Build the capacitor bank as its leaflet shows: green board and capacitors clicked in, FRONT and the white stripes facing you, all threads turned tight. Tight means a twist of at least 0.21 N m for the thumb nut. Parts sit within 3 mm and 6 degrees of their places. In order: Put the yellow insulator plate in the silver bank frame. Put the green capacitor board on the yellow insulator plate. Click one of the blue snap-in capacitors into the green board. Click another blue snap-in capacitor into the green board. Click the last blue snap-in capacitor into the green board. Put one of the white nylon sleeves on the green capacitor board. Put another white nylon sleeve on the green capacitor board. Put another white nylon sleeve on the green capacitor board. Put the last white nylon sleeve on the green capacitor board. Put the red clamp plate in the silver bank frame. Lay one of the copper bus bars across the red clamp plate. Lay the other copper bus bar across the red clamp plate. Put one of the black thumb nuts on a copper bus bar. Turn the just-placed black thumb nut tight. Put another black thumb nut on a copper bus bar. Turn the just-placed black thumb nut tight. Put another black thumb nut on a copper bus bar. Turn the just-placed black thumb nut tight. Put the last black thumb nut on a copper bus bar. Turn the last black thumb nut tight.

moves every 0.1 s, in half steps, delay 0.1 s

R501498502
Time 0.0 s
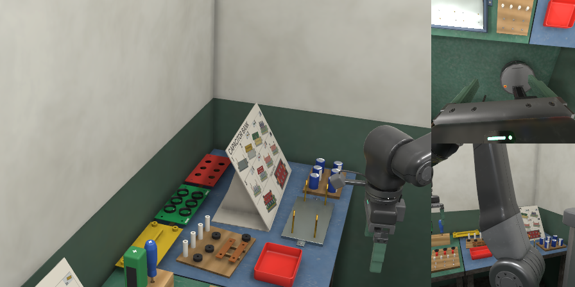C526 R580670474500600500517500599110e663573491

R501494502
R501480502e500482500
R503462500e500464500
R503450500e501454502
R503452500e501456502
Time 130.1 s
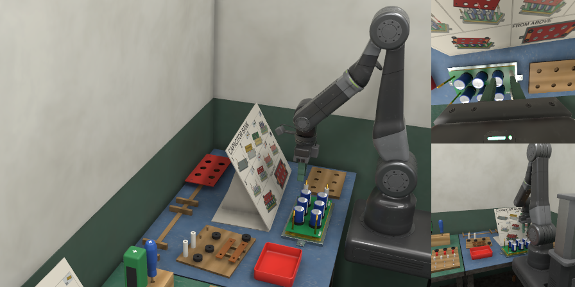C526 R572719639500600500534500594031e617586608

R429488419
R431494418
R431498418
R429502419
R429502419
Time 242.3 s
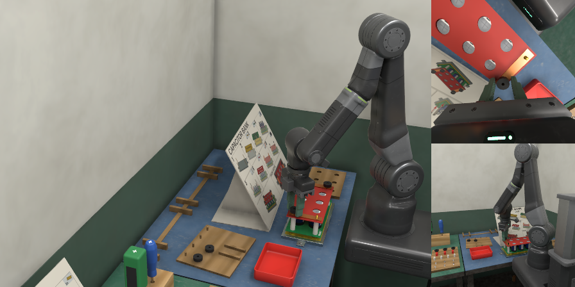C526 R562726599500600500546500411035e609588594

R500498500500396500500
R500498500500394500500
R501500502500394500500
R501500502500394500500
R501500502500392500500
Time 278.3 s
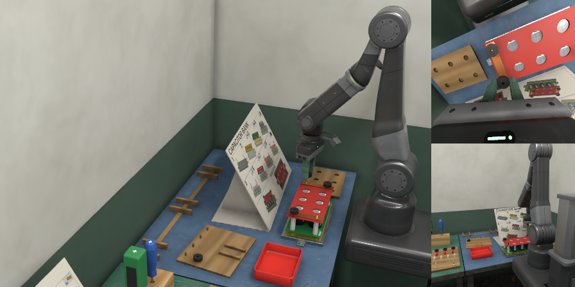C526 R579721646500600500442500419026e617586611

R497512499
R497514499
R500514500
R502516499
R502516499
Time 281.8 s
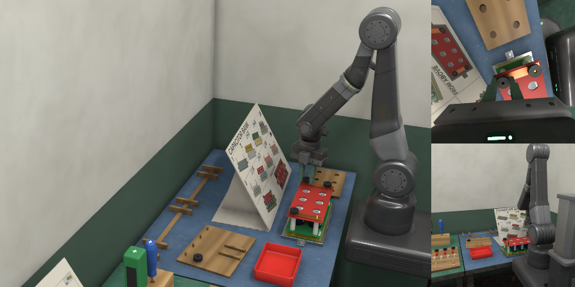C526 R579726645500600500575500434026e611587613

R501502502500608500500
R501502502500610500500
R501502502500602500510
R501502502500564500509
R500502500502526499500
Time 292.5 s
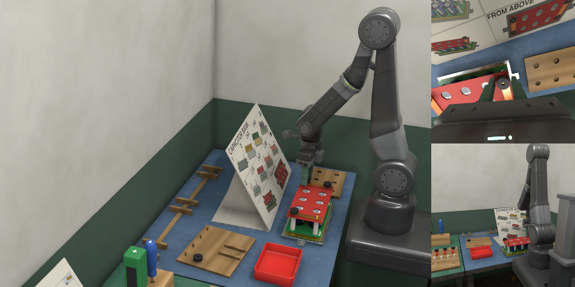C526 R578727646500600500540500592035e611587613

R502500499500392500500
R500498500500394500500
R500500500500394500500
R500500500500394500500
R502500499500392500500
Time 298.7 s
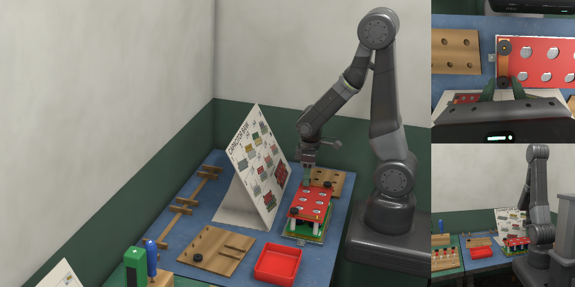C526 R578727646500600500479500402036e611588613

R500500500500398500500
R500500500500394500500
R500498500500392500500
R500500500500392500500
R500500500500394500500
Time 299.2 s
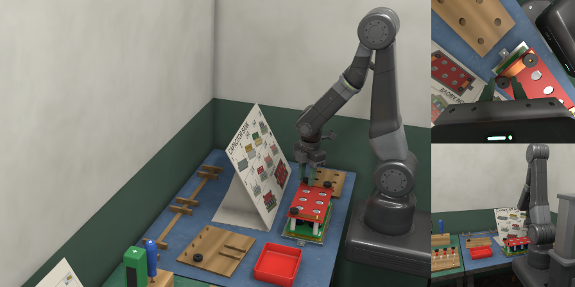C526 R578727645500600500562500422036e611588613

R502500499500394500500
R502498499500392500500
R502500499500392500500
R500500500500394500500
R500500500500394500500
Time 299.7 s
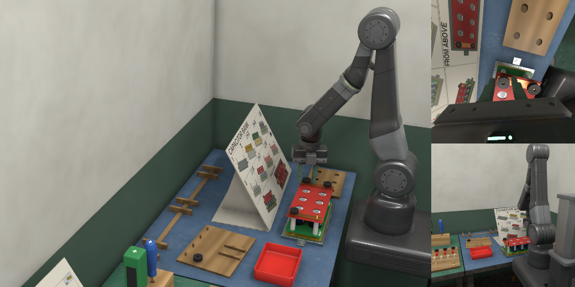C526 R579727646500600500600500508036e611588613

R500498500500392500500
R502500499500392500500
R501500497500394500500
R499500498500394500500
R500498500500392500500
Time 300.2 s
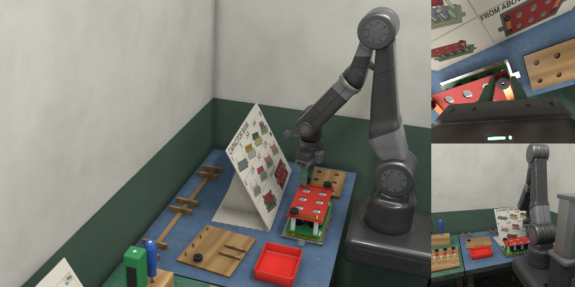C526 R579727645500600500549500587036e611588613

R500500500500392500500
R502500499500394500500
R500500500500394500500
R500498500501394502500
R500498500501392502500
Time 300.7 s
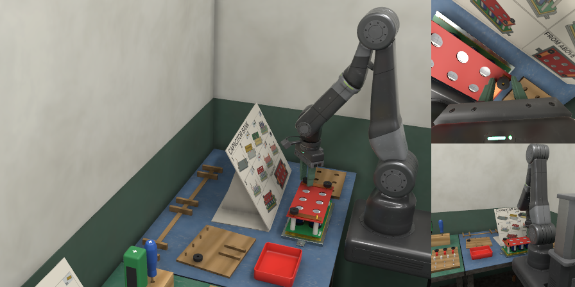C526 R578727645500600499454501589036e610588613

R502500499500392500500
R502500499500394500500
R500500500500394500500
R500500500500392500500
R500500500500392500500
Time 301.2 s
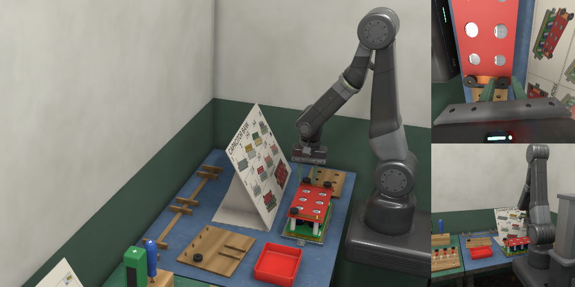C526 R578727645500600499401500511036e610588613

R502498499500394500500
R502498499501394502500
R502500499501400502500
R500500500500436500500
hold
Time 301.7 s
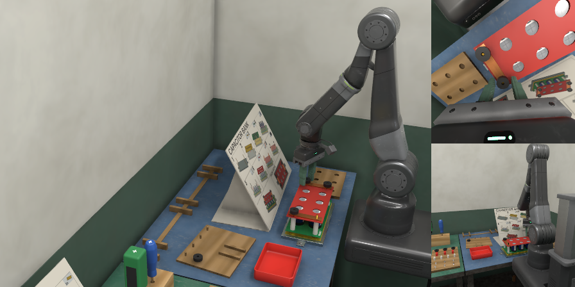C526 R579727646500600500434500425036e611588613

R499500498500496500500
R502500499500500500464
hold
hold
hold
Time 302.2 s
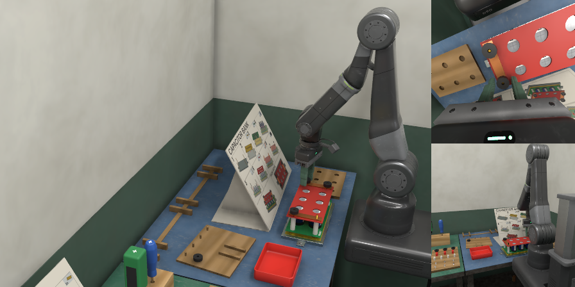C526 R579727646500600500443500418036e610588613

hold
hold
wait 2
R499500498500544500500
R499500498500588500500
R499500498500606500500
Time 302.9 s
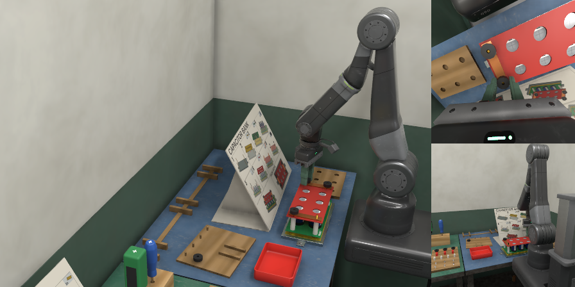C526 R579727646500600500433500425027e610588613

R499500498500608500500
R499500498500608500500
R499500498500608500500
R499500498500608500500
R499500498500608500500
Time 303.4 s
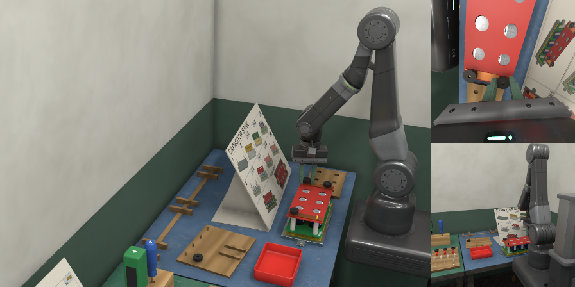C526 R579727646500600500401500513027e610588613

R499500498500608500500
R499500498500608500500
R497500499500608500500
R497500499500608500500
R497500499500608500500
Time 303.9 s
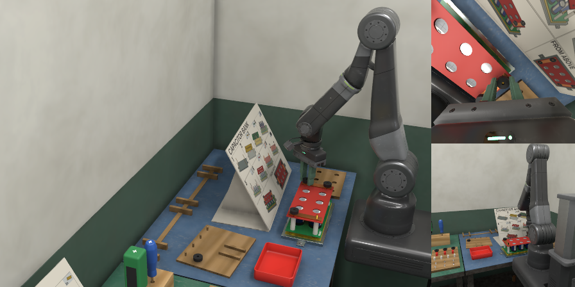C526 R579727646500600500456500590027e611588613

R497500499500608500500
R497500499500608500500
R497500499500608500500
R497500499500608500500
R497500499500608500500
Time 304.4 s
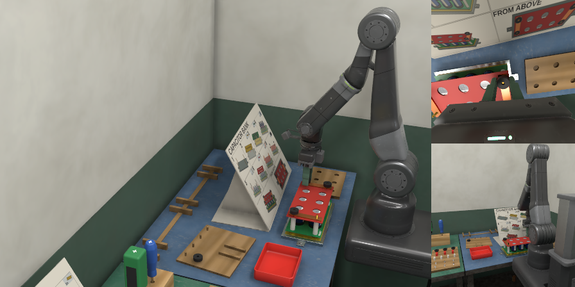C526 R579727645500600500550500587027e611588613

R498500501500608500500
R498500501500608500500
R498500501500608500500
R498500501500608500500
R498500501500608500500
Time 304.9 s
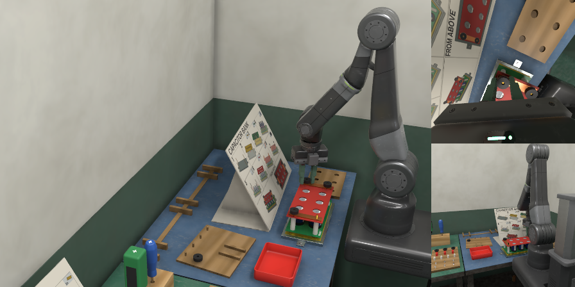C526 R579727645500600500600500506027e610588613

R498500501500608500500
R500500500500608500500
R500500500500606500500
R500500500500606500500
R500500500500608500500
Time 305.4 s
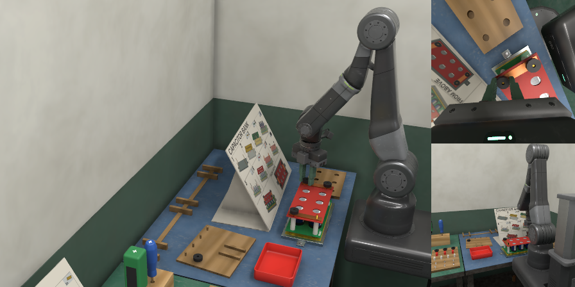C526 R579727645500600500560500420027e610588613

R500500500500608500500
R500500500500600500510
R500500500500564500509
hold
hold
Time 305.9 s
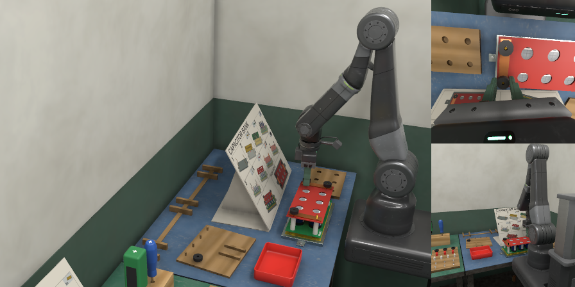C526 R579727646500600500479500402027e610588613

R499498498500492500500
R501498497500458500500
R502500499500418500500
R502500499500398500500
R500500500500396500500
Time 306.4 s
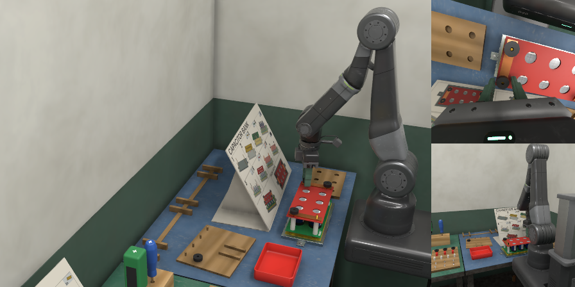C526 R578727645500600500507500400036e610588613

R500500500500396500500
R500500500500396500500
R500498500500396500500
R500498500500396500500
R500500500500396500500
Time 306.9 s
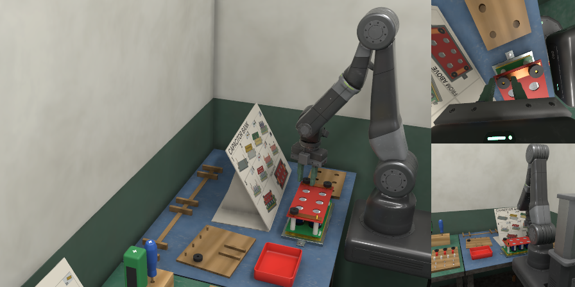C526 R578727646500600500586500449036e610588613

R502500499500394500500
R502500499500394500500
R500500500500396500500
R500500500500396500500
R500498500500396500500
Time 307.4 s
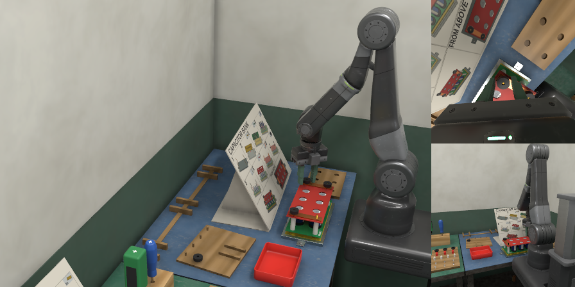C526 R578727646500600500591500541036e610588613

R501498497500396500500
R501500497500396500500
R500500500500396500500
R500500500500396500500
R500500500500394500500
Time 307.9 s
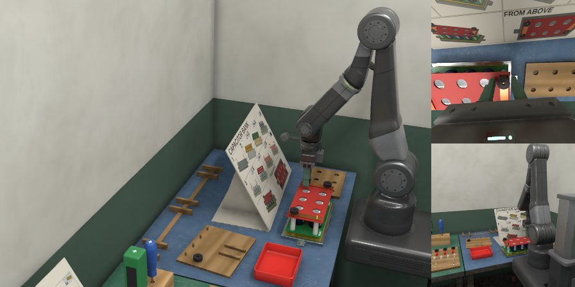C526 R578727645499600500519500598036e610588613

R502500499502394499500
R502498499502396499500
R502498499500402500500
R500500500500438500500
hold
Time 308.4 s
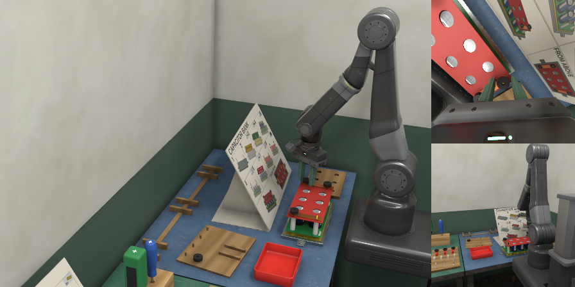C526 R578727645500600500431500573036e611588613

R500500500500496500500
R500500500500500500465
hold
hold
R502498499
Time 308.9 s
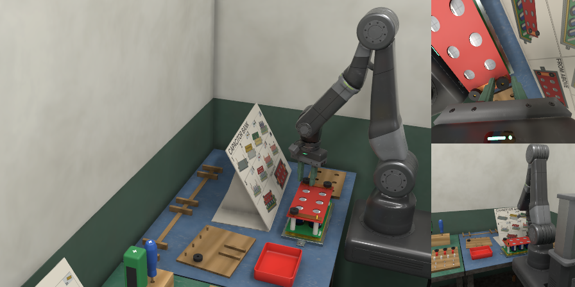C526 R578727646500600500424500565032e610588614

hold
hold
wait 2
R500498500500546500500
R500498500500592500500
R500498500500612500500
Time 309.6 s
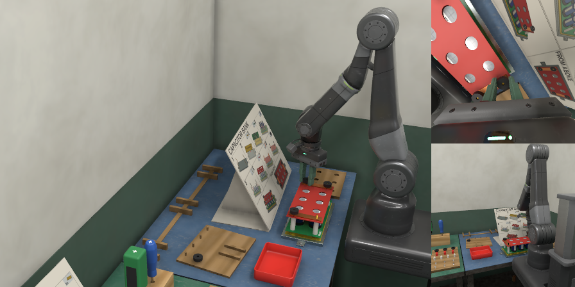C526 R579727645500600500441500581025e610588613

R500498500500612500500
R500498500500612500500
R500498500500614500500
R499498498500614500500
R499498498500612500500
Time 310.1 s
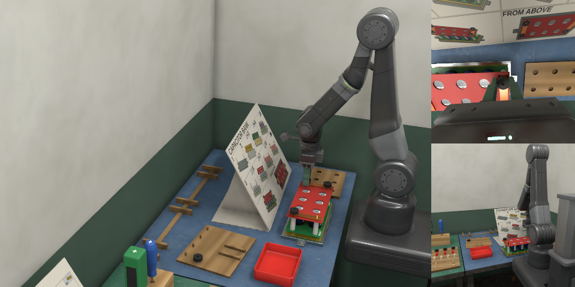C526 R579727646500600500539500592025e610588614

R499498498500612500500
R499498498500614500500
R499498498501614502500
R499498498501614502500
R499498498500614500500
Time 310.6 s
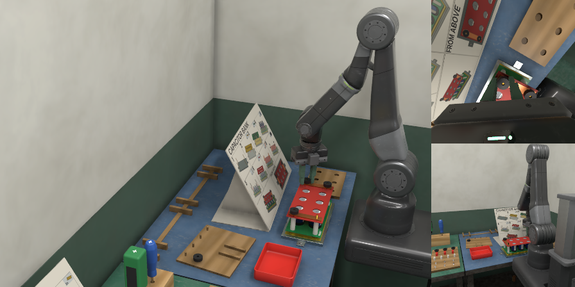C526 R579727646500600500599500513025e610588614

R499498498500612500500
R499498498500612500500
R499498498500606500500
R497498499500570500500
R497498499500530500500
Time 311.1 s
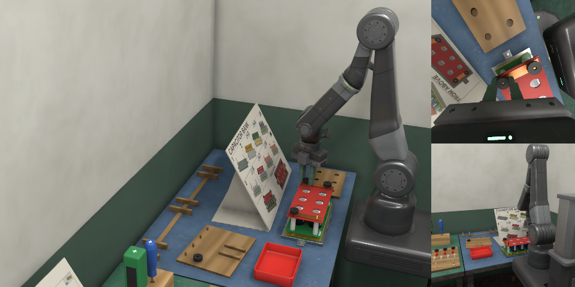C526 R579727646500600500568500427025e610588614

hold
hold
R497498499501504502510
hold
hold
hold
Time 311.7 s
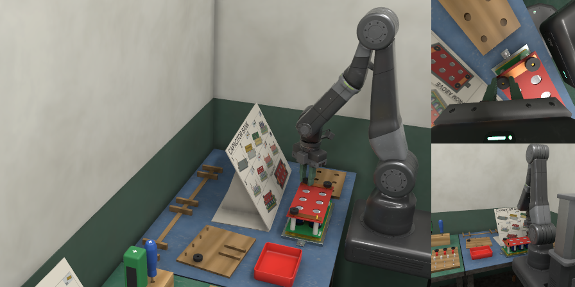C526 R579727646500600500563500423025e610588614

hold
R502500499500500500500
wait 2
R502476499
R499452496500500500505
R481434477
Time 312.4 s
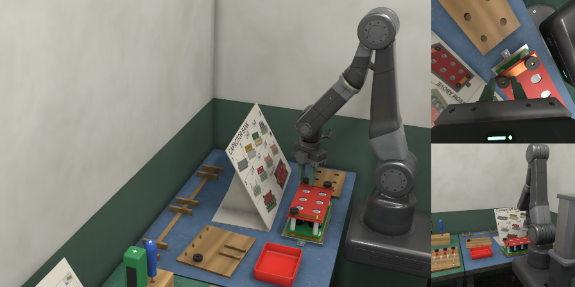C526 R578726646500600500563500422035e612587613

R459430457500498500500
R442442438500488500500
R432460426500474500500
R426476422500450500500
R423488421500428500500
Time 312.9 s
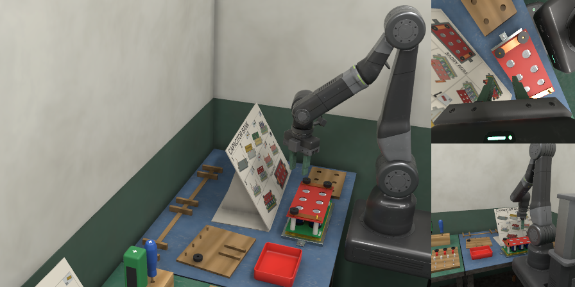C526 R567710633500600501570501428040e624585604

R421498420497416499500
R419506420497414499500
R420512422498414501500
R422516422498414501500
R422518422498414501500
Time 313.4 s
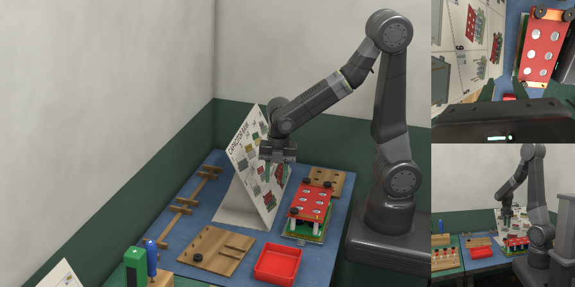C526 R548709615500600501599500484040e612587600

R420522424498414501500
R419522427498414501500
R419522427498416501500
R417522427499416503500
R418522429501416502500
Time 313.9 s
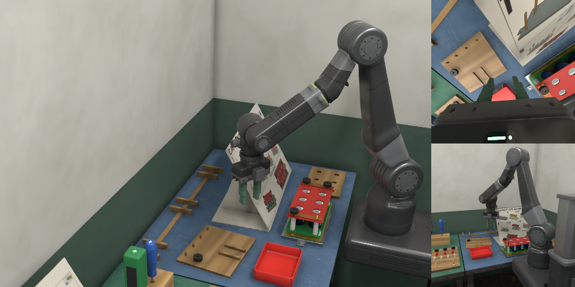C526 R525715592500600500576500565040e593593592

R417522432500416500500
R417524434498418501500
R419534437498430501500
R423542438498446501500
R430554446500470500500
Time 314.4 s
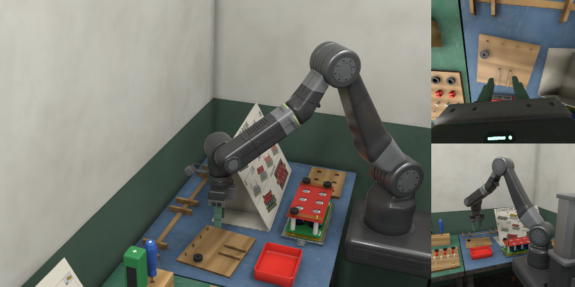C526 R502722574500600500513500599040e574605581

R440562457
R464558475499500503500
R485546488
R497524499
hold
